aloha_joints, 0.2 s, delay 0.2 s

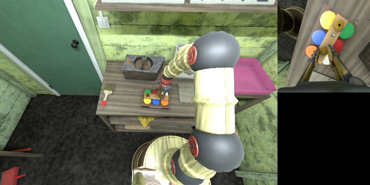R joints -3 13 36 104 0 27 66, 506 31 881, 0 0 -100, 89 46 0, 30. Torso joints 244. Base. Head 2 60. Camera 45 195 1718, 50 1 -86, 3 -100 0
[-0.061, 0.225, 0.627, 1.813, 0.006, 0.472, 1.152, 0.22, 0.244, 0.000, 0.000, 0.000, 0.031, 1.040]

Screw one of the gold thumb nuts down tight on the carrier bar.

[-0.059, 0.224, 0.628, 1.809, 0.006, 0.476, 2.038, 0.16, 0.244, 0.000, 0.000, 0.000, 0.030, 1.040]
